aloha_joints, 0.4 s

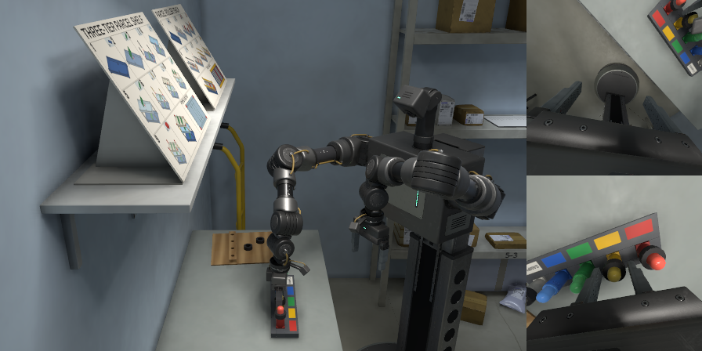R joints 98 0 -131 78 -51 15 -153, 566 -76 80, 0 0 -100, 60 80 0, 47. L joints 120 17 -103 134 -68 18 -153, 369 117 286, 0 0 -100, 0 -100 0, 110. Torso joints 741. Base. Camera 1267 1041 1060, -46 -80 -37, -87 50 -1
[2.086, 0.305, -1.791, 2.344, -1.182, 0.309, -2.666, 1.00, 1.704, 0.006, -2.284, 1.365, -0.891, 0.262, -2.667, 0.43, 0.741, 0.000, 0.000, 0.000]

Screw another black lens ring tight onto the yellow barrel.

[2.086, 0.305, -1.791, 2.343, -1.182, 0.309, -2.666, 1.00, 1.703, 0.005, -2.285, 1.363, -0.891, 0.263, -2.669, 0.28, 0.741, 0.000, 0.000, 0.000]
